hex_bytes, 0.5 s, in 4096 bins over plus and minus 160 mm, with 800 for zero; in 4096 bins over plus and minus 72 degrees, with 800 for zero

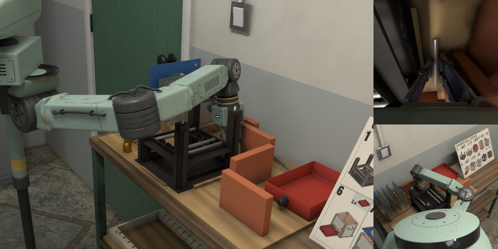R 154 568 1150, 14 99 -9, 80 -6 59, 11. Base. Camera 600, 1 39 92, 100 -4 0

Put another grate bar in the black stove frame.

7F981541E83A82B7C0FFE800800800
